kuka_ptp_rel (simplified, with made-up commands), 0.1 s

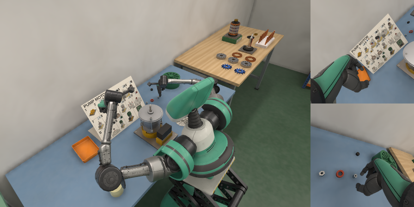R joints 102 59 -78 105 -128 92 -99, 612 -304 61, -1 0 -100, 77 -63 0, 16, tips 15 23 124, 16 65 125, 6 43 74, -9 40 66, -21 39 59. L joints 138 65 -70 109 96 -100 37, 475 240 331, 0 0 -100, -98 17 0, 20, tips 15 -22 125, 15 -71 125, 6 -44 75, -10 -41 66, -21 -39 60. Torso joints 113. Base. Camera -197 633 1056, 51 -55 -66, -75 -66 -3

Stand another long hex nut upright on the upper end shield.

R: PTP_REL {A1 -0.43, A2 -0.46, A3 -0.25, A4 -0.75, A5 -0.49, A6 -0.07, A7 0.86}
R: GRIP(1.4)
R: SET_thumb({thumb_x 0.9, thumb_y 12.4, thumb_z -2.5})
R: SET_index({index_x 0.8, index_y -11.8, index_z -3.0})
R: SET_middle({middle_x 0.3, middle_y 0.0, middle_z -2.2})
R: SET_ring({ring_x -1.2, ring_y 0.0, ring_z -2.2})
R: SET_little({little_x -0.5, little_y 0.9, little_z -2.2})
L: GRIP(20.4)
